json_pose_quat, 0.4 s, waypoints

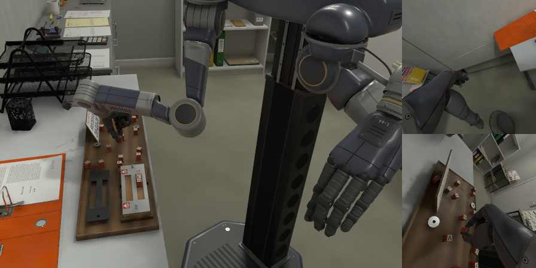R 317 -357 799, -13 16 -98, -75 -66 -1, 2, tips 15 34 124, 16 58 126, 7 44 70, -10 40 62, -21 40 56. L 322 430 1111, 0 0 -100, -100 0 0, 96, tips 15 12 123, 21 -106 124, 4 -106 125, -13 -107 122, -28 -104 102. Base. Camera 724 607 1461, -52 -66 -54, -80 60 4
{"right": {"position": [0.317, -0.357, 0.799], "rotation": [0.046, -0.907, 0.408, 0.095], "gripper": 0.002, "thumb": [0.015, 0.034, 0.124], "index": [0.016, 0.058, 0.126], "middle": [0.007, 0.044, 0.070], "ring": [-0.010, 0.040, 0.062], "little": [-0.021, 0.040, 0.056]}, "left": {"position": [0.322, 0.430, 1.111], "rotation": [0.002, 0.707, -0.707, 0.000], "gripper": 0.096, "thumb": [0.015, 0.012, 0.123], "index": [0.021, -0.106, 0.124], "middle": [0.004, -0.106, 0.125], "ring": [-0.013, -0.107, 0.122], "little": [-0.028, -0.104, 0.102]}, "base": [0.000, 0.000, 0.000]}

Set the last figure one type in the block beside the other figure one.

{"right": {"position": [0.330, -0.322, 0.832], "rotation": [0.042, -0.959, 0.265, 0.095], "gripper": 0.000, "thumb": [0.016, 0.040, 0.123], "index": [0.017, 0.052, 0.124], "middle": [0.007, 0.044, 0.066], "ring": [-0.010, 0.041, 0.060], "little": [-0.021, 0.040, 0.054]}}
